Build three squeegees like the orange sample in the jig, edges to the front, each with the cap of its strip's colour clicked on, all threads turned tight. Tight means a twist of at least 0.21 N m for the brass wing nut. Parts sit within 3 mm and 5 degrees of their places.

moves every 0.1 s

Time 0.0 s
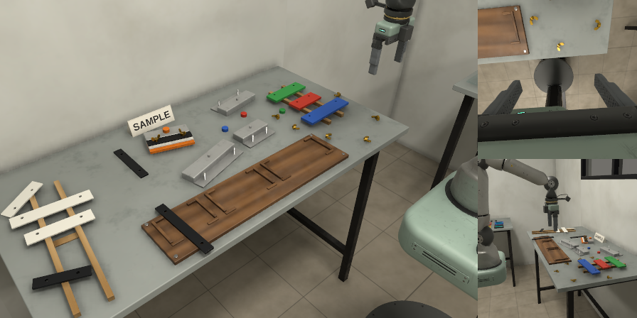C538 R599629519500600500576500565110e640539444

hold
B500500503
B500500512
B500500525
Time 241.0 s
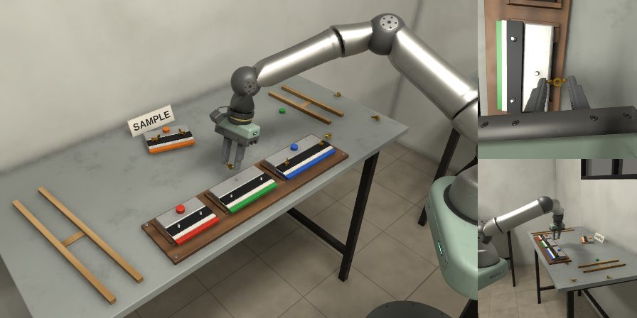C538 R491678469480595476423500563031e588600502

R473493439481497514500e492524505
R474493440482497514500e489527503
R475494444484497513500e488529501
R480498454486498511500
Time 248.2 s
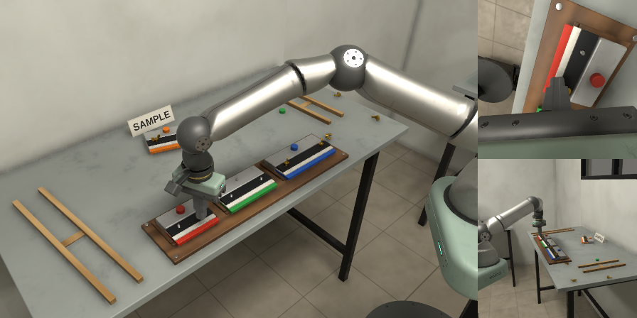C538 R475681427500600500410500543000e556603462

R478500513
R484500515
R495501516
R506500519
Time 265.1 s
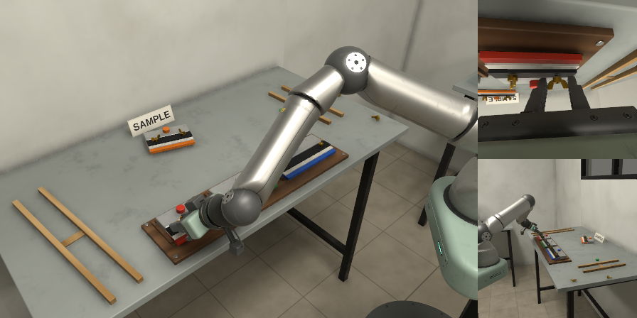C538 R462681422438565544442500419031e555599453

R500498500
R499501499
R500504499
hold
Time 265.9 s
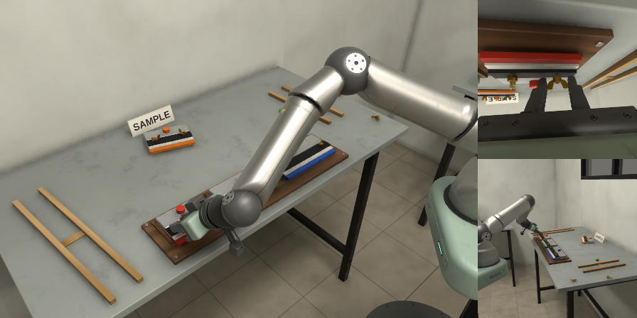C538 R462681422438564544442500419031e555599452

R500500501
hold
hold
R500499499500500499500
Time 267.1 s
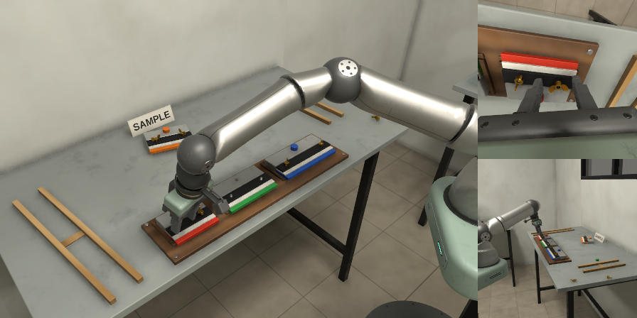C538 R466680420484598512441500419044e553608458

R504501497487500482500
R503501497491499487460
R498500494496500493460
R493500490499500498461
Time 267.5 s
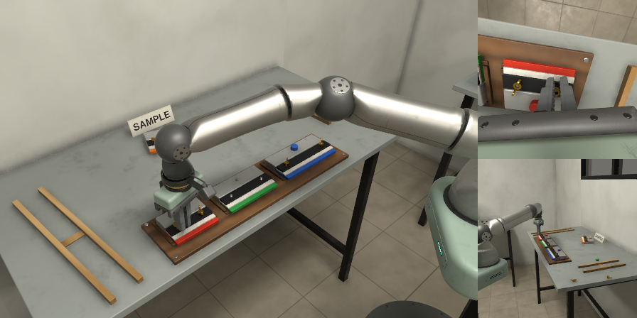C538 R466680417500600500442500419000e550616453

R491500490
R490500493
R493500495
hold
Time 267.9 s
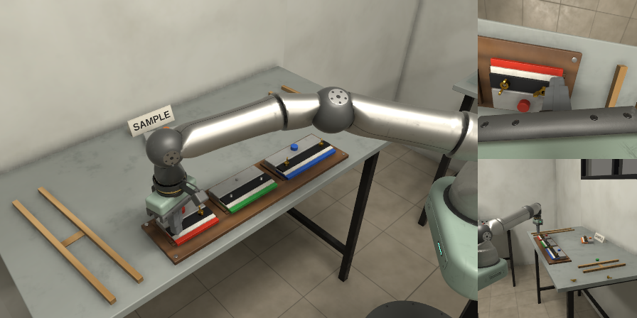C538 R463680414500600500442500419000e548618445

hold
hold
R488500510500493504500
R478500520500486508500
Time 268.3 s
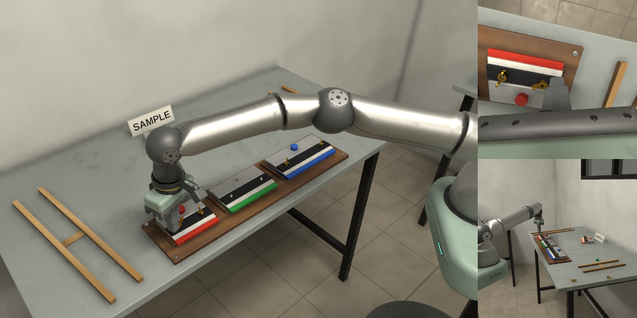C538 R459680418496600500448498415000e548619445

R484501519500488506500
R496500515500493501500
R506500518501497497500
R512500522501499494500
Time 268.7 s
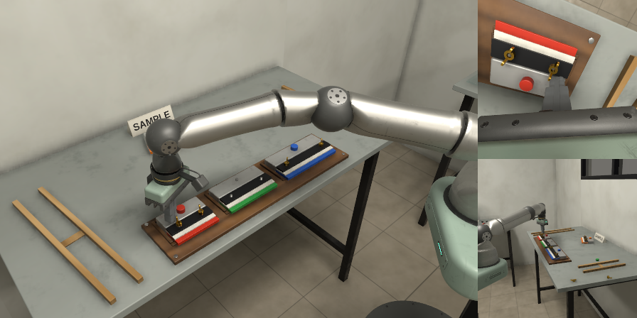C538 R458681424495600499457497410000e548619448

R515500517501500495500
R515500505e505495521
R519500494500500499500
R522500487
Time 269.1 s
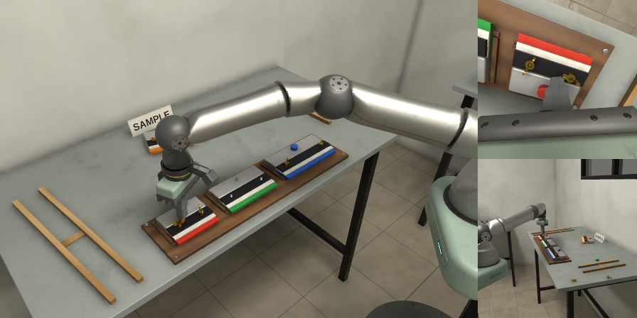C538 R466681427499600500457500410000e550617457

R517500485
R505500484
R494501480
R487500477
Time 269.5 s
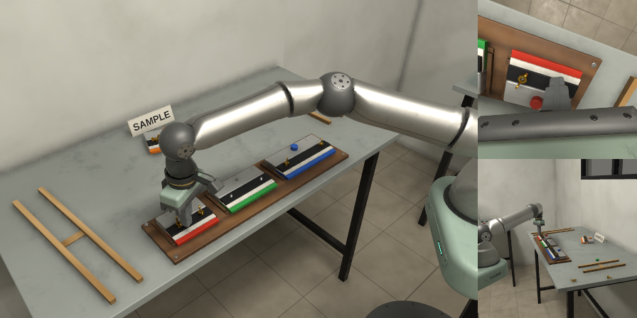C538 R467681419500600500457500410000e551615456

R485500482
R484500495
R481500507499500504500
R478500513499500508500
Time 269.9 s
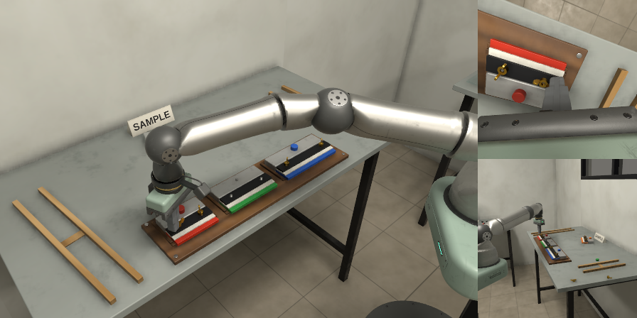C538 R459681418496600499457498410000e548619445

R485500516500500506500
R495501515
R505500519500500497500
R513500523501500494500
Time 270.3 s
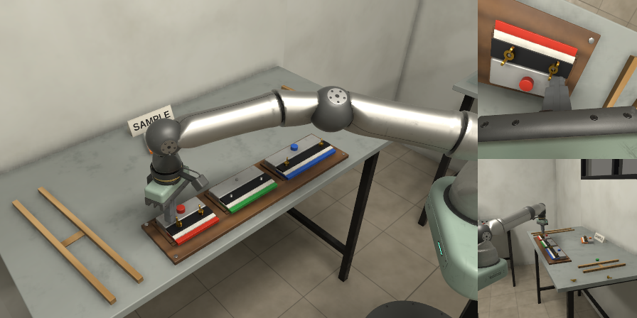C538 R458681425496600499457498410000e548619448

R515500517501500495500e504499518
R515500505
R519501493500500499500
R522500487
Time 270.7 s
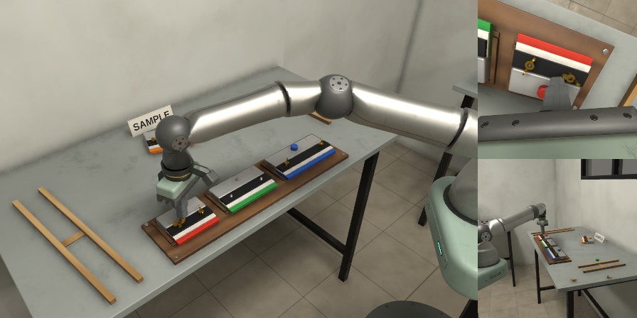C538 R466681426499600500457500410000e550617457

R517500485
R505500485
R494501480
R487501477
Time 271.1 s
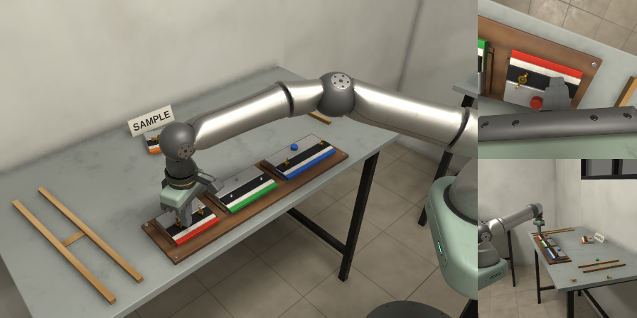C538 R467681419500600500457500410000e551615456

R485500482
R484500495
R481500507500500504500
R478500513500500508500
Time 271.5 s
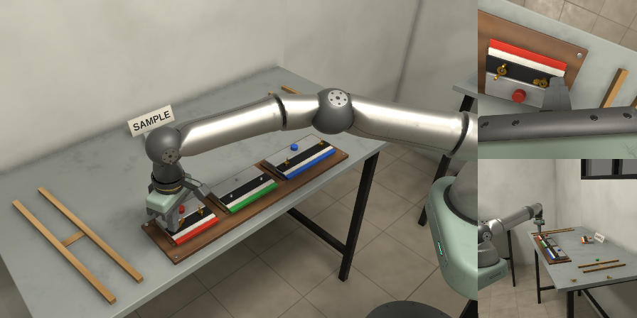C538 R459681418496600500457498410000e548619445

R485500516
R496500515
R505500519500500497500
R512500523500500494500
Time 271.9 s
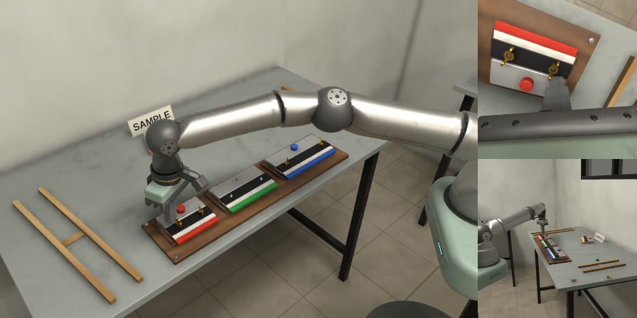C538 R458681424495600500457498410000e548619447

R514500517e503499520
R516500505500500498500
R520500494
R522500487501500499500
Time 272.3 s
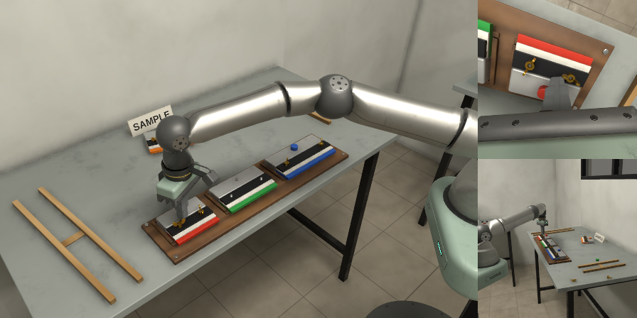C538 R466681427499600500457500410000e551617457

R516500485
R505500484
R494501480
R487501477
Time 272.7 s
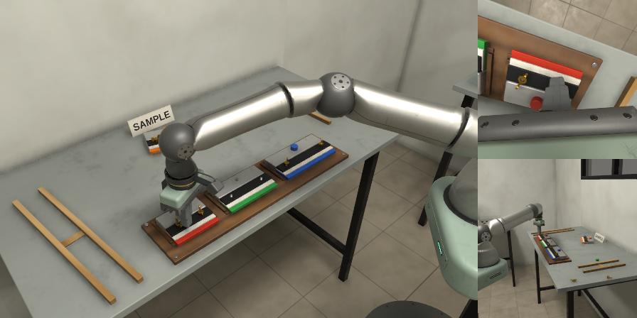C538 R467681419500600501456501410000e551615456

R485500482
R485500495499500501500
R481500507499500504500
R478500513500500507500
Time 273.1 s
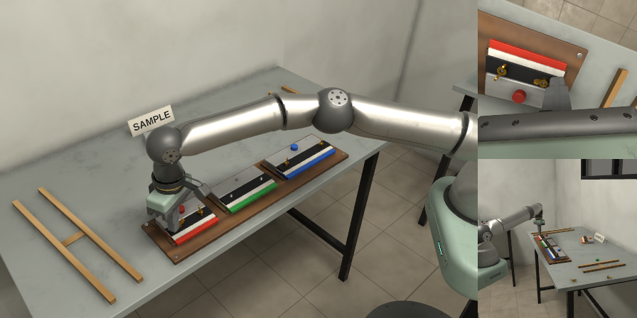C538 R459681418496600500457498410000e548619446

R485500516500500506500
R495500516500500502500
R505500520500500497500
R512500522501500494500
